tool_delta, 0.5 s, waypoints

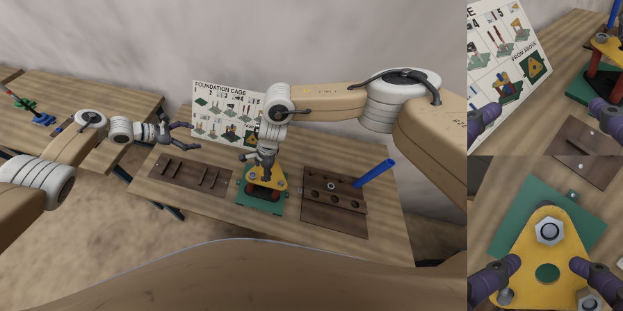R 100 571 300, 0 100 1, -23 -1 97, 45, tips 0 -31 146, 0 31 147. L -151 521 424, 81 50 32, 37 0 -93, 83, tips 0 50 146, 0 -50 146. Base. Head -5 57. Camera 773, 0 84 54, 100 0 0

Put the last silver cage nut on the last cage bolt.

R350470501501500430501t500500500i500501500 L501500501500500500499t500500500i500500500 B500500500 E500499
